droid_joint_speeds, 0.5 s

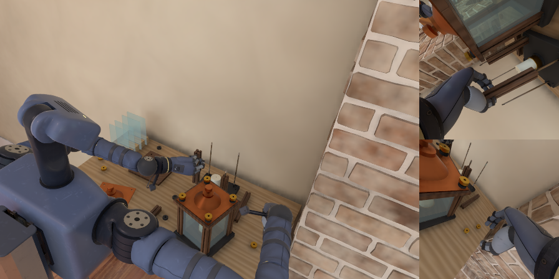R joints 79 94 -88 108 92 -41 -7, 475 -444 1043, 6 2 -100, 94 33 6, 38, tips 15 20 124, 24 73 126, 6 73 126, -10 40 66, -21 39 59. L joints 66 21 -90 103 -12 -47 0, 605 -78 1064, 97 3 -22, -3 100 3, 18, tips 15 -30 124, 23 -63 125, 5 -63 125, -10 -42 56, -21 -38 54. Torso joints 780. Base. Camera -320 -606 1994, 71 36 -61, 50 -86 7

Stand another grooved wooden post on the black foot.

[0.00, 0.00, 0.00, 0.00, 0.00, 0.01, 0.00, 0.60, 0.000, 0.000, 0.000, 0.000, 0.000, 0.000, 0.000, 0.000, 0.000, 0.000, 0.000, 0.000, 0.000, 0.000, 0.000, -0.25, -0.05, -0.03, -0.23, -0.38, 0.15, 0.18, 0.97, 0.000, 0.000, 0.000, 0.000, 0.000, 0.000, 0.000, 0.000, 0.000, 0.000, 0.000, 0.000, 0.000, 0.000, 0.000, 0.002, 0.000, 0.000, 0.000]
